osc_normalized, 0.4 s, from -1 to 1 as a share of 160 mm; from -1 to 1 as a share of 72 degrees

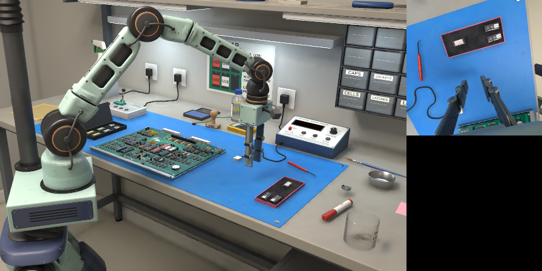R 589 10 74, 0 1 -100, -81 -59 -1, 38. Base. Camera 84 -1146 617, 26 90 -35, 96 -28 1

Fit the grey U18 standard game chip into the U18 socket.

[0.415, -0.421, -0.027, 0.000, 0.000, 0.000, 0.43, 0.000, 0.000, 0.000]
